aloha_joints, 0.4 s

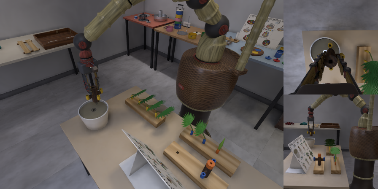R joints 7 46 20 62 0 52 63, 767 -88 258, 0 0 -100, -94 -35 0, 40. Torso joints 318. Camera 797 706 827, -30 -71 -64, -92 39 0
[0.119, 0.802, 0.341, 1.084, -0.002, 0.904, 1.092, 0.30, 0.318]

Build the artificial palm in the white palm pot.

[0.083, 0.897, 0.304, 0.987, -0.003, 0.947, 1.172, 0.24, 0.318]
